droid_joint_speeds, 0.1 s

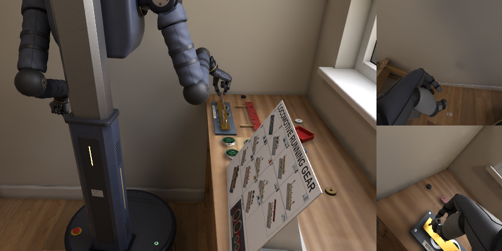R joints -15 22 5 117 -14 -88 68, 373 -422 829, 0 -3 -100, 40 -91 3, 3, tips 16 33 124, 16 57 125, 7 45 63, -11 43 56, -22 41 51. L joints -46 -8 11 114 -27 -39 50, 204 317 706, 0 0 -100, -70 -72 0, 10, tips 15 -29 124, 15 -64 126, 6 -44 74, -10 -40 66, -22 -39 59. Torso joints 779. Base. Camera -1017 -492 1418, 86 14 -49, 17 -99 1

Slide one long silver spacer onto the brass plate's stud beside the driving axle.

[0.00, 0.00, 0.00, 0.00, 0.00, 0.00, 0.00, 1.00, 0.000, 0.000, 0.000, 0.000, 0.000, 0.000, 0.000, 0.000, 0.000, 0.000, 0.000, 0.000, 0.000, 0.000, 0.000, 0.00, -0.01, 0.00, 0.00, -0.01, -0.01, 0.00, 0.90, 0.000, 0.000, 0.000, 0.000, 0.000, 0.000, 0.000, 0.000, 0.000, 0.000, 0.000, 0.000, 0.000, 0.000, 0.000, 0.000, 0.000, 0.000, 0.00]
